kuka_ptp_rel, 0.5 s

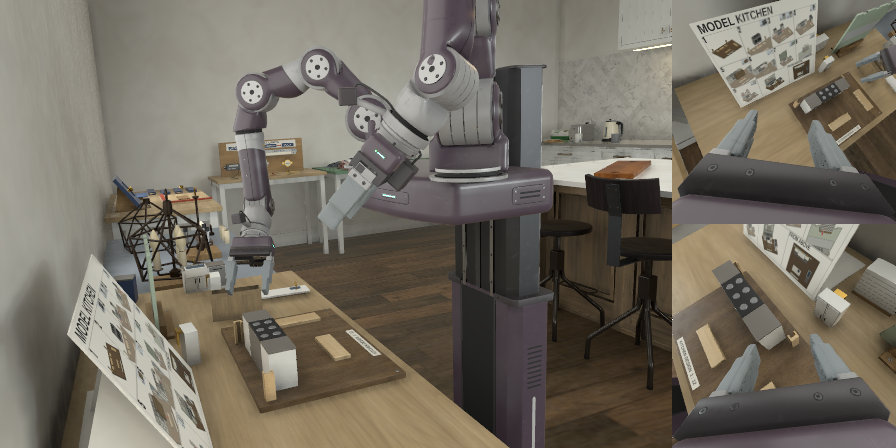R joints 31 42 51 90 91 44 -5, 378 -197 925, 33 62 -71, 88 -47 0, 71. L joints 48 -1 29 131 70 45 30, 329 267 1155, 51 -43 -75, -64 -76 0, 71. Torso joints 859. Base. Camera 601 945 1276, -36 -92 -19, -93 37 -5

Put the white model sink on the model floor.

R: PTP_REL {A1 19.80, A2 5.74, A3 -7.17, A4 -5.63, A5 -8.74, A6 -0.09, A7 10.12}
